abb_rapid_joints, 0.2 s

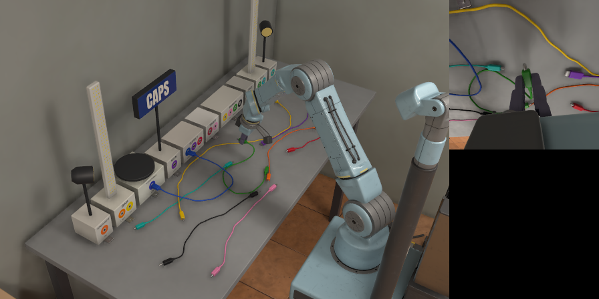R joints 19 37 -5 102 10 34 -49, 587 -198 76, 26 1 -97, 2 -100 0, 11. Torso joints 465. Base. Camera -151 1123 1286, 40 -66 -64, -85 -53 1
MoveAbsJ [19.1,36.9,-5.1,101.5,10.5,34.1,-48.6], vmax, fine, tool0;
g_MoveTo 11.5;
Set_torso [464.7];
Set_base [0.0,0.0,0.0];

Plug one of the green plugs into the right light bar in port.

MoveAbsJ [19.5,37.3,-5.5,100.9,10.4,34.4,-48.2], vmax, fine, tool0;
g_MoveTo 0.0;
